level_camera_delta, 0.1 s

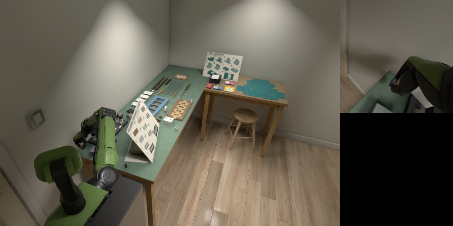R -587 1011 1043, 5 100 2, -99 5 12, 5, tips 15 33 124, 16 61 125, 6 45 63, -10 42 56. Base. Camera 1072, 1 57 82, 100 -2 0

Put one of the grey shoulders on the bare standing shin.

R500487500500500500495t501511497i501490497m500500500r500500501 B500500500
